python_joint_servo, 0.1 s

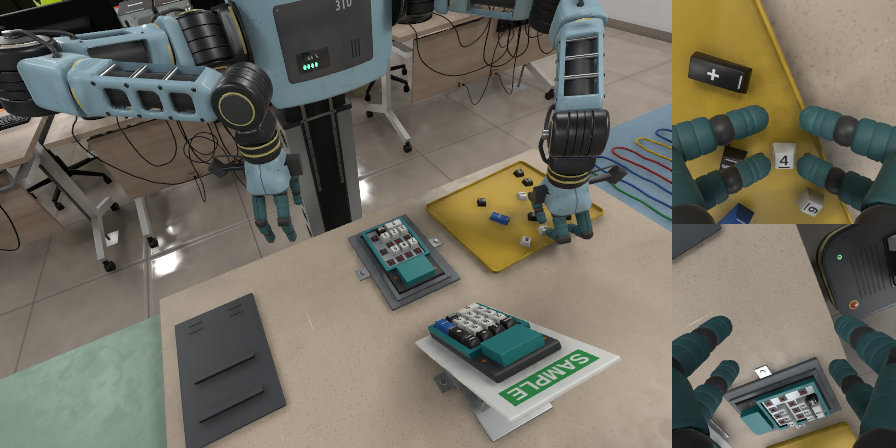R joints 117 64 -117 130 -82 81 88, 368 -215 135, 0 0 -100, -90 43 0, 70, tips 19 -43 131, 19 43 131, -19 43 131, -19 -43 131. L joints 87 40 -108 82 -99 74 24, 543 257 8, 6 16 -98, 93 -36 0, 17, tips 19 16 109, 19 -17 109, -19 -16 109, -19 17 109. Torso joints 699. Base. Camera 817 -248 543, -67 18 -72, 39 91 -13
right.servo_j([2.045, 1.109, -2.044, 2.270, -1.439, 1.407, 1.544])
right.gripper.move(0.070)
right.move_thumb(0.019, -0.043, 0.131)
right.move_index(0.019, 0.043, 0.131)
right.move_middle(-0.019, 0.043, 0.131)
right.move_ring(-0.019, -0.043, 0.131)
left.servo_j([1.526, 0.704, -1.885, 1.436, -1.728, 1.292, 0.422])
left.gripper.move(0.017)
left.move_thumb(0.019, 0.016, 0.109)
left.move_index(0.019, -0.017, 0.109)
left.move_middle(-0.019, -0.016, 0.109)
left.move_ring(-0.019, 0.017, 0.109)
torso.move(0.699)
base.move(0.000, 0.000, 0.000)

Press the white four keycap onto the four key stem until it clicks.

right.move_thumb(0.019, -0.044, 0.131)
left.gripper.move(0.008)
left.move_thumb(0.019, 0.011, 0.109)
left.move_index(0.019, -0.012, 0.109)
left.move_middle(-0.019, -0.011, 0.109)
left.move_ring(-0.019, 0.012, 0.109)
